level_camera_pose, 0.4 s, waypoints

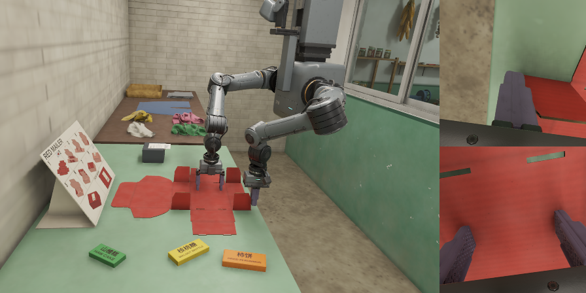R -3 628 1267, 0 100 0, 99 0 12, 93. L 176 600 1107, 0 100 0, -99 0 -10, 0. Base. Camera 643, 2 32 95, 100 -7 0
R499657567500600500599500512093 L544650527500600500401500490000 B500500500

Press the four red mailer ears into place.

R499659567500600500599500512093 L541645526500600500401500487000 B500500499
